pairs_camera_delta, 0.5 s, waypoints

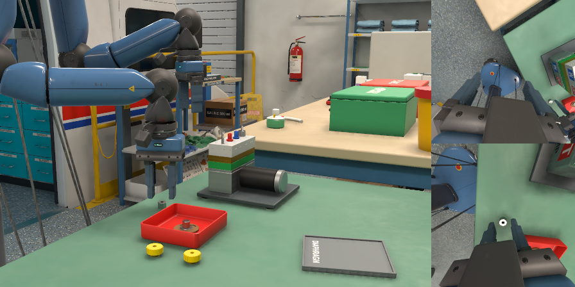R -114 103 1040, 0 98 20, 99 3 -10, 34. L -70 -103 1341, 2 98 20, 38 18 -91, 94. Base. Camera 347, 0 -98 -20

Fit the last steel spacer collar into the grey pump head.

R: position x=+0 y=+22 z=+6 rotation rx=+0.0 ry=+0.0 rz=+0.0 | L: position x=+0 y=+0 z=+0
